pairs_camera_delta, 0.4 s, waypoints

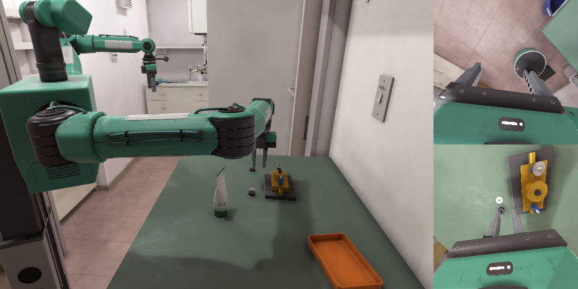R 157 71 1000, 1 94 35, 99 4 -14, 25. L -342 -299 1421, 1 93 36, 38 33 -86, 110. Base. Camera 1546, -1 -93 -36

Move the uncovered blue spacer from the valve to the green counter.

R: position x=+64 y=+7 z=-24 rotation rx=+0.0 ry=+0.0 rz=+0.0 | L: position x=+1 y=+0 z=+0 rotation rx=+0.1 ry=+0.0 rz=+0.0 | base forward=+0 left=+0 turn_left=+0.0
